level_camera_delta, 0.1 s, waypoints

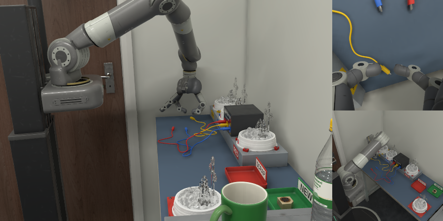R 90 457 1506, -2 100 7, -93 -5 37, 23, tips 0 -24 158, 30 125 157, 0 22 160, -30 123 158. Camera 1303, -1 28 96, 100 4 0

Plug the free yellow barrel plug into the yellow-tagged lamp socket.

R510500515502485499499t500500500i500500500m500500500r500502499
